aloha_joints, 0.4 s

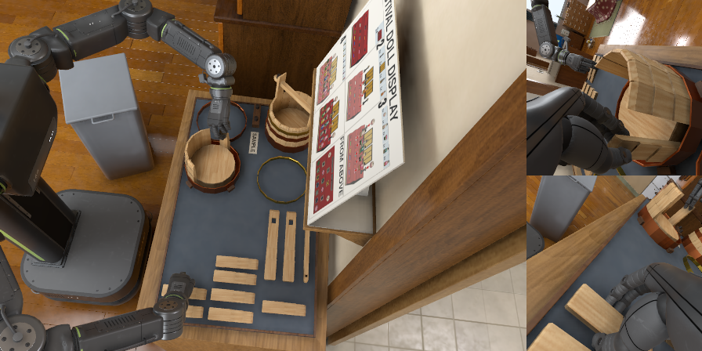R joints 90 57 -117 84 135 -54 -87, 494 -268 22, 0 1 -100, -1 100 1, 29, tips 13 17 105, 20 59 105, 5 59 106, -8 34 55, -18 33 50. L joints 81 52 -85 85 121 -62 -91, 558 191 124, 32 -13 -94, 29 96 -3, 8, tips 12 -27 105, 21 -47 107, 5 -49 105, -9 -36 47, -18 -35 43. Torso joints 619. Base. Camera 669 -495 1183, 2 46 -89, 99 8 6
[1.409, 0.914, -1.479, 1.487, 2.113, -1.084, -1.592, 0.10, 0.012, -0.027, 0.105, 0.021, -0.047, 0.107, 0.005, -0.049, 0.105, -0.009, -0.036, 0.047, -0.018, -0.035, 0.043, 1.575, 1.003, -2.034, 1.470, 2.365, -0.945, -1.519, 0.36, 0.013, 0.017, 0.105, 0.020, 0.059, 0.105, 0.005, 0.059, 0.106, -0.008, 0.034, 0.055, -0.018, 0.033, 0.050, 0.619, 0.000, 0.000, 0.000]

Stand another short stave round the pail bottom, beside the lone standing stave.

[1.464, 0.920, -1.472, 1.525, 2.164, -1.136, -1.508, 0.26, 0.012, -0.022, 0.104, 0.020, -0.056, 0.105, 0.005, -0.056, 0.105, -0.009, -0.034, 0.055, -0.018, -0.032, 0.048, 1.603, 1.026, -2.027, 1.517, 2.358, -0.950, -1.515, 0.14, 0.014, 0.031, 0.102, 0.019, 0.052, 0.104, 0.005, 0.053, 0.103, -0.008, 0.034, 0.052, -0.017, 0.033, 0.047, 0.621, 0.000, 0.000, 0.000]
